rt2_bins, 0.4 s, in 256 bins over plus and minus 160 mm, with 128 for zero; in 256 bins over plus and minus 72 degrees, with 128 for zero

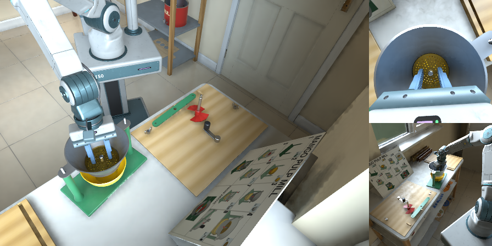R 616 -130 109, 26 1 -97, 1 -100 0, 36. Base. Camera 1032 -101 724, -57 32 -76, 39 92 9

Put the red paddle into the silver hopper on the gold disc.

0 129 129 150 128 128 128 172 128 128 128
